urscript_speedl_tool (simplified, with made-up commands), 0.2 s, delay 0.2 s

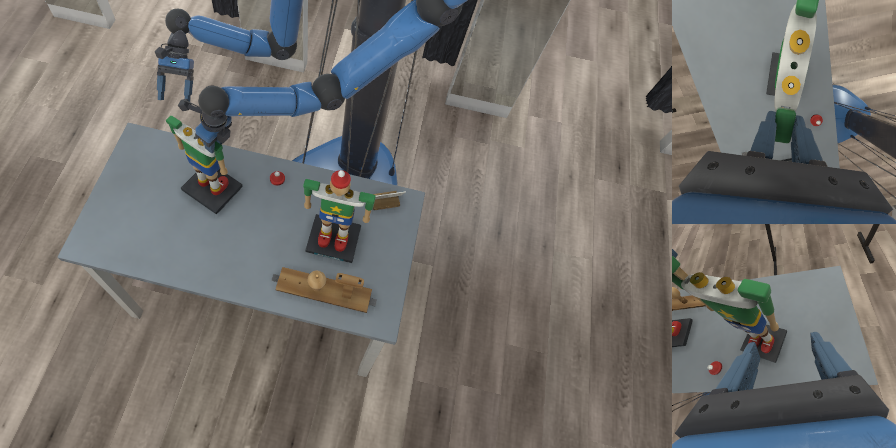R -430 1333 1088, -11 69 -71, -99 0 16, 72. L -283 1291 892, -16 98 11, 58 0 82, 25. Base. Camera 1637, 5 89 45, 100 -5 0

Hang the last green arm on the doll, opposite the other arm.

right: speedl(in_tool([0.000, 0.000, 0.000, 0.00, 0.00, 0.00]), a=5)
right: rq_move(59)
left: speedl(in_tool([0.003, 0.000, -0.001, -0.03, 0.00, 0.02]), a=5)
left: rq_move(255)
set_base([0.000, 0.000, 0.00])
